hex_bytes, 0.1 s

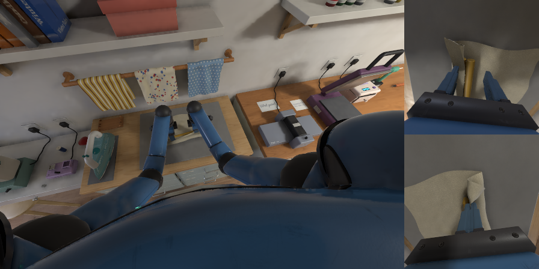R -40 756 442, 0 100 0, 23 0 -97, 2. L -190 754 410, 0 100 -1, -23 1 97, 56. Base. Camera 1663, 0 88 48, 100 0 0

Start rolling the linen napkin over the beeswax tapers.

800800800800800800F827F97E47EA7DE81581D666800800800
